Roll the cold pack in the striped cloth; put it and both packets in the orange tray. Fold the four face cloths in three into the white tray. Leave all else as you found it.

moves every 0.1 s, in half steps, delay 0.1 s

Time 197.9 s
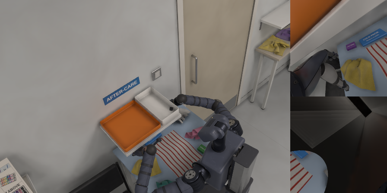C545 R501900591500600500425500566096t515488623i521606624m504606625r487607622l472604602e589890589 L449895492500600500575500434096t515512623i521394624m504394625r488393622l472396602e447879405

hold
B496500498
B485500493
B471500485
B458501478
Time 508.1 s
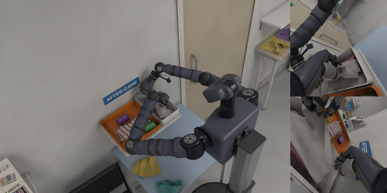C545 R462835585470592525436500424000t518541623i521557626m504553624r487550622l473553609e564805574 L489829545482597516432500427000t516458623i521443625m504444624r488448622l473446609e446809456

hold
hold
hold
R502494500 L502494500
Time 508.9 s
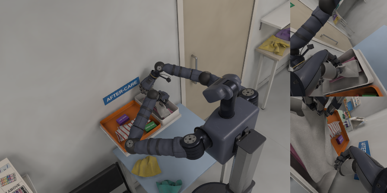C545 R462832585470592525436500424000t518541623i521557626m504553624r487550622l473553609e563804574 L490825546482597516432500427000t516458623i521443625m504444624r488448622l473446609e446808457

R510470507 L511464509
R510470507 L513464509
R511470509 L515464511
R511472509 L515464511
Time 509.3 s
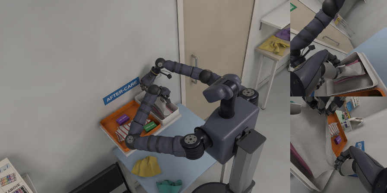C545 R464826587470592525436500424000t518541623i521557626m504553624r487550622l473553609e564801575 L492817548482597516432500427000t516458623i521443625m504444624r488448622l473446609e446804461

R511470509 L517466511
R513468509 L519464513
R515466511 L519464515
R515470513 L521468517
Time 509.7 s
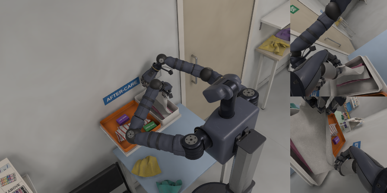C545 R466819588470592525436500423000t518541623i521557626m504553624r487550622l473553609e566798576 L496810551482597516432500427000t516458623i521443625m504444624r488448622l473446609e448799467

R515476513 L523474517
R517486513 L527486520
R517496513 L529498522e511488523
R517508513 L529510522
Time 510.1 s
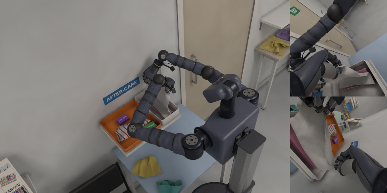C545 R470815591470592525436500424000t518541623i521557626m504553624r487550622l473553609e568795578 L501805555482597516432500427000t516458623i521443625m504444624r488448622l473446609e451795474

R517514513 L529518522
R513518509e513506509 L523522517
R508516506 L513522511
R504512504 L506518502
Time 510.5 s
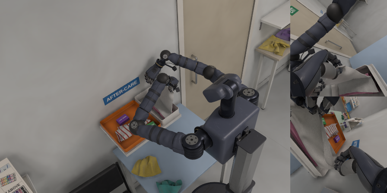C545 R473818594470592525436500424000t518541623i521557626m504553624r487550622l473553609e571797580 L507809559482597516432500427000t516458623i521443625m504444624r488448622l473446609e453795479

R502510500 L502512500
L500506500
L502502500
hold
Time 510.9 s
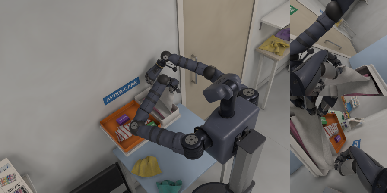C545 R473820594470592525436500424000t518541623i521557626m504553624r487550622l473553609e572798580 L507812560482597516432500427000t516458623i521443625m504444624r488448622l473446609e453797479

hold
hold
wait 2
R498502498 L496502496
R496506498 L492506494
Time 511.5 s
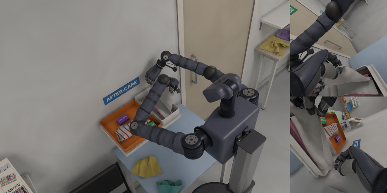C545 R473820594470592525436500424000t518541623i521557626m504553624r487550622l473553609e572798580 L507812560482597516432500427000t516458623i521443625m504444624r488448622l473446609e453797479

R494512496 L489512489
R493516492 L483516487
R489518489 L479518485
R487518489 L477518483
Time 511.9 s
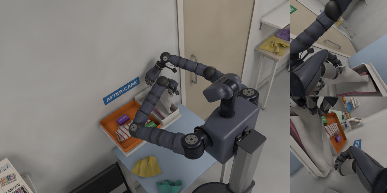C545 R472822594470592525436500424000t518541623i521557626m504553624r487550622l473553609e571799580 L505814558482597516432500427000t516458623i521443625m504444624r488448622l473446609e452799476

R487518489 L477518481
R487516489 L477518481
R487514489 L479516481
R485514487 L479516483
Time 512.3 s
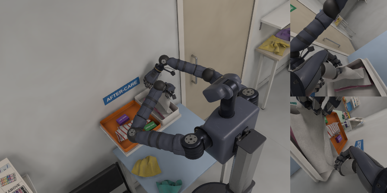C545 R469826591470592525436500424000t518541623i521557626m504553624r487550622l473553609e569801578 L500818554482597517432500427000t516458623i521443625m504444624r488448622l473446609e449802470

R483514487 L479518483
R483516487 L477518483
R481518483 L477520481
R479522483 L477522481
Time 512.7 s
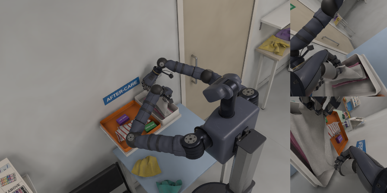C545 R466829588470592525436500424000t518541623i521557626m504553624r487550622l473553609e567802576 L495822550482597516432500427000t516458623i521443625m504444624r488448622l473446609e447804463

R481524485 L479522483
R485526487 L483524487
R491524491 L492526494
R496522496 L500530498
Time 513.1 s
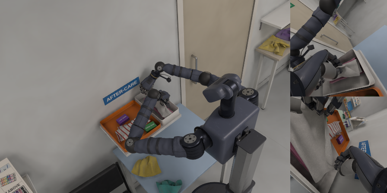C545 R462834585470592525436500424000t518541623i521557626m504553624r487550622l473553609e564805574 L490827546482597517432500427000t516458623i521443625m504444624r488448622l473446609e446807457

R500520500 L506532504
R502520500 L510534507
R500518500 L511530509
R502516502 L511526509
